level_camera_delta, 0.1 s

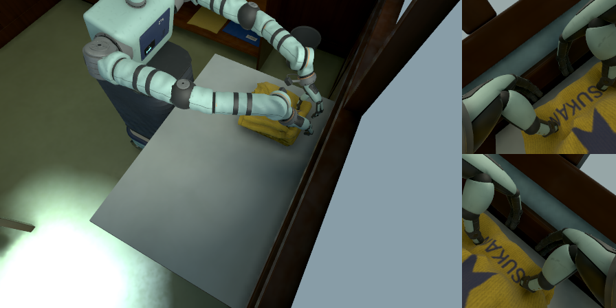R 257 824 493, 9 97 24, 93 0 -36, 52, tips 12 6 104, 18 71 105, 3 71 106. L 297 825 568, -15 96 -22, -84 0 55, 51, tips 13 -7 104, 17 -71 105, 3 -71 105. Base. Camera 912, 1 91 42, 100 -1 0

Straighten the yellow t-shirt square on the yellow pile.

R504494498500500500499t500501501i500501500m500500500 L503493498500500500499t500500500i500500500m500500500 B500500500
